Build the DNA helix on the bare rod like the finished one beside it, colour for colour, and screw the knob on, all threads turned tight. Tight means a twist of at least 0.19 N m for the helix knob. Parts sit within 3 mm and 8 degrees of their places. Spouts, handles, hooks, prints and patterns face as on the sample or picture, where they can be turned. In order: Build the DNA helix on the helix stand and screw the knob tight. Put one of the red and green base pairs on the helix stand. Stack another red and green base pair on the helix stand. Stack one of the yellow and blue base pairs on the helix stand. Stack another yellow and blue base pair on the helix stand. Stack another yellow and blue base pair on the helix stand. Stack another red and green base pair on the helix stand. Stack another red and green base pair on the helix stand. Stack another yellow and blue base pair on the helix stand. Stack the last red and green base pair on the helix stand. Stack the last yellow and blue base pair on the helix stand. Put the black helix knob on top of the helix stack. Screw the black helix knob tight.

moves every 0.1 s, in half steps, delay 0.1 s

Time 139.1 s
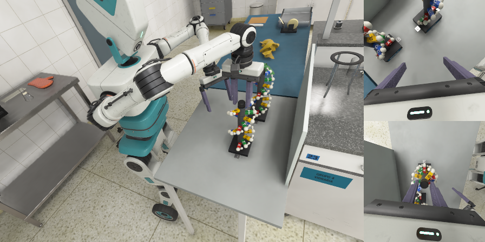C543 R533630398500600500417500556039e467567361 L517671448515595471412500452127e501596542

R500500500500498500500
R500500500500478500500
R500500500500452500500
R500500500500424500500
R500500500500404500500
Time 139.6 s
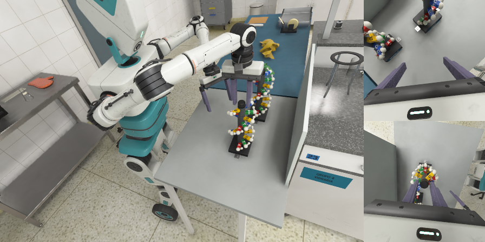C543 R533630398500600500408500540039e468568360 L517671448515595471412500452127e501596542

R500500500500396500500
R500500500500394500500
R500502500500394500500
R502500499499394498500
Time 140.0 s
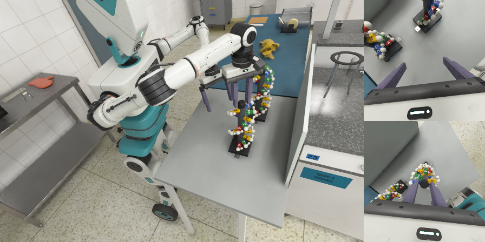C543 R533630398500600500406500466039e469571359 L517671448515595471412500452127e501596542

R500500500500394500500
R500500500500394500500
R500500500500394500500e502506499
R500500500500394500500
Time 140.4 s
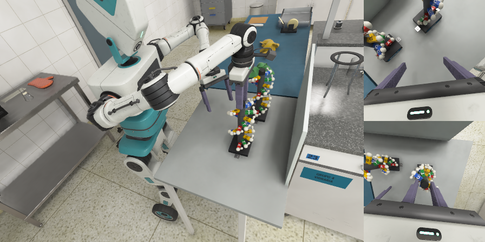C543 R533630398500600500450500413039e470574358 L517671448515595471412500452127e501596542

R500500500499394498500
R500500500500394500500
R500500500500392500500
R500500500500392500500
